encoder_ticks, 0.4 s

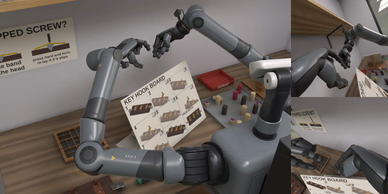R joints 83 38 -39 81 92 -80 67, 624 53 1115, -39 62 -68, 92 23 -31, 0, tips 16 39 123, 24 52 125, 6 43 70, -13 41 62. L joints 52 71 -18 103 124 -49 -11, 599 132 1139, 13 -69 -72, -53 56 -64, 39, tips 17 -9 124, 27 -83 125, 6 -44 75, -13 -40 67. Torso joints 519. Base. Camera -441 627 1793, 72 -35 -60, -43 -90 1
2996,2482,1608,2971,3095,1133,2807,0,16,39,123,24,52,125,6,43,70,-13,41,62,2644,2858,1841,3221,3463,1490,1919,39,17,-9,124,27,-83,125,6,-44,75,-13,-40,67,519,0,0,2048

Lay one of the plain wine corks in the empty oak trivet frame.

2927,2593,1656,3054,3118,1078,2622,19,17,21,123,26,72,126,6,44,74,-13,40,67,2645,2858,1841,3221,3463,1490,1919,39,16,-9,124,27,-84,125,6,-44,75,-13,-41,67,519,0,0,2048
